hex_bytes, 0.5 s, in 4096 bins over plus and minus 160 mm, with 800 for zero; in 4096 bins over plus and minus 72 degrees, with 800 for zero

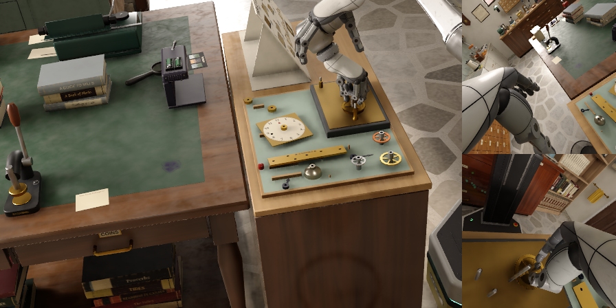R 212 1099 1653, 1 100 1, 82 0 -57, 11, tips 15 31 134, 16 71 136, 7 46 79, -11 43 71. L 122 738 1310, 0 100 0, 100 0 8, 104, tips 9 10 133, 25 -112 135, 6 -113 135, -11 -113 131. Base. Camera 1172, -8 60 79, 99 13 0

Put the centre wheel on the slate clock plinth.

70B9285CE800800800DF37FF7F37FA8028128017FF80A8138007F98128048007FF800800800000800800800800800800800800800800800800800800800
